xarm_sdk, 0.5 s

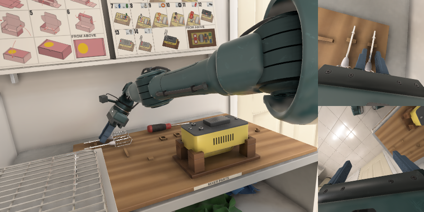R 416 -27 1236, 0 0 -100, 0 100 0, 110. L 446 713 911, -32 56 -77, 87 49 0, 22. Base. Camera -270 352 1213, 95 18 -25, 16 -98 -9
right.set_servo_cartesian([415.6, -26.7, 1236.1, 180.0, 0.0, -180.0])
right.set_gripper_position(850)
left.set_servo_cartesian([445.9, 713.1, 910.7, -179.9, -40.0, 119.4])
left.set_gripper_position(173)
base.move(0.0, 0.0, 0.0)

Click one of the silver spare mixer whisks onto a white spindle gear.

right.set_servo_cartesian([415.6, -26.8, 1236.2, 180.0, 0.0, -180.0])
left.set_servo_cartesian([446.2, 713.1, 910.0, -179.9, -39.9, 119.4])
left.set_gripper_position(3)
base.move(0.1, 0.0, 0.0)
